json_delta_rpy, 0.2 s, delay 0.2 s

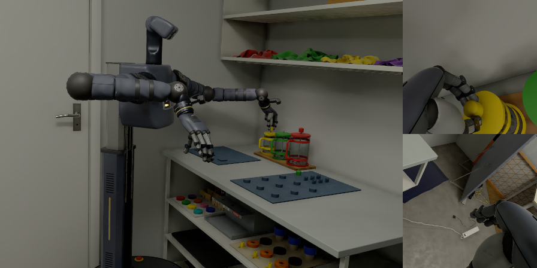R 399 -441 240, 0 0 -100, 87 -50 0, 96, tips 15 -12 123, 21 106 124, 4 106 125, -13 107 122, -28 104 102. L 510 692 167, 0 0 -100, -44 -90 0, 18, tips 15 -31 124, 24 -65 125, 6 -64 124, -10 -42 57, -22 -42 51. Base. Camera 771 -1751 565, -26 95 -19, 96 28 5

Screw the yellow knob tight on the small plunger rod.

{"left": {"position": {"x": -0.6, "y": -0.2, "z": 0.2}, "rotation": {"roll": 0.3, "pitch": 0.0, "yaw": -20.0}, "grip": 0.03}}
